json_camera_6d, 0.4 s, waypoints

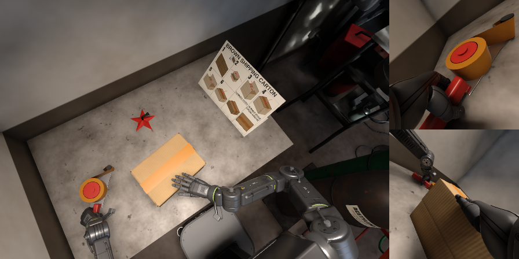R -21 257 875, -39 20 90, -85 -44 -27, 25, tips 46 87 63, 23 121 81, 4 130 85, -15 122 82, -34 103 72. L -450 383 941, -6 28 96, 90 42 -7, 21, tips 13 -19 104, 18 -55 105, 4 -51 105, -11 -46 103, -24 -50 92. Base. Camera 1821, 8 -34 -94
{"right": {"position": [-0.021, 0.257, 0.875], "rotation": [-0.346, 0.875, -0.340, -0.854, -0.444, -0.272], "gripper": 0.025, "thumb": [0.046, 0.087, 0.063], "index": [0.023, 0.121, 0.081], "middle": [0.004, 0.130, 0.085], "ring": [-0.015, 0.122, 0.082], "little": [-0.034, 0.103, 0.072]}, "left": {"position": [-0.450, 0.383, 0.941], "rotation": [0.426, -0.860, 0.281, 0.903, 0.425, -0.071], "gripper": 0.021, "thumb": [0.013, -0.019, 0.104], "index": [0.018, -0.055, 0.105], "middle": [0.004, -0.051, 0.105], "ring": [-0.011, -0.046, 0.103], "little": [-0.024, -0.050, 0.092]}, "base": [0.000, 0.000, 0.000]}

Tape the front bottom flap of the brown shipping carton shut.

{"right": {"position": [-0.021, 0.261, 0.886], "rotation": [-0.347, 0.872, -0.346, -0.875, -0.434, -0.216], "gripper": 0.010, "thumb": [0.046, 0.088, 0.063], "index": [0.023, 0.112, 0.090], "middle": [0.004, 0.112, 0.100], "ring": [-0.015, 0.115, 0.089], "little": [-0.033, 0.103, 0.072]}, "left": {"position": [-0.449, 0.384, 0.942], "rotation": [0.426, -0.860, 0.280, 0.903, 0.423, -0.076], "gripper": 0.019, "thumb": [0.013, -0.019, 0.104], "index": [0.018, -0.057, 0.106], "middle": [0.004, -0.045, 0.105], "ring": [-0.011, -0.042, 0.103], "little": [-0.023, -0.044, 0.092]}, "base": [0.000, 0.000, 0.000]}
